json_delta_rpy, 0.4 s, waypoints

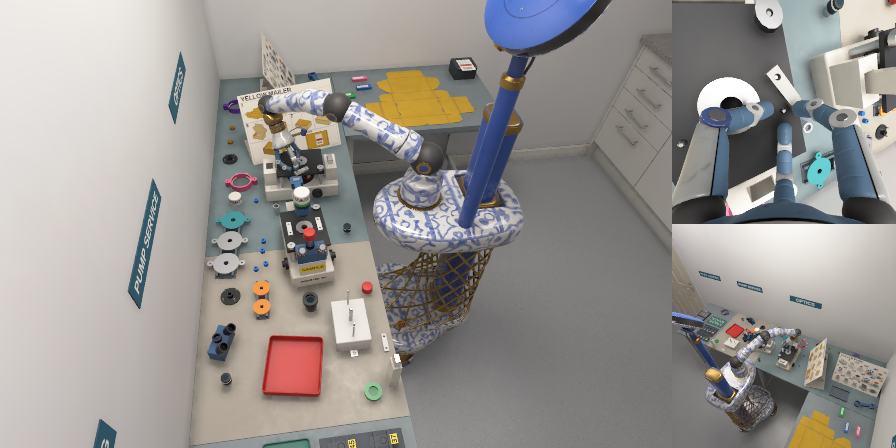R 499 -240 960, -29 43 -85, 65 74 15, 23, tips 0 -22 144, 17 10 146, -15 9 144. Base. Camera 506 1076 2093, -9 -66 -75, -99 13 0

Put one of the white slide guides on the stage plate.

{"arm": {"position": {"x": 0.1, "y": -1.1, "z": -1.6}, "rotation": {"roll": -0.1, "pitch": 0.0, "yaw": 0.0}, "grip": 0.34, "thumb": {"thumb_x": 0.0, "thumb_y": -13.5, "thumb_z": 2.0}, "index": {"index_x": 3.3, "index_y": 1.8, "index_z": 0.0}, "middle": {"middle_x": -17.9, "middle_y": 7.8, "middle_z": 3.3}}, "base": {"forward": 0.0, "left": 0.1, "turn_left": 0.0}}
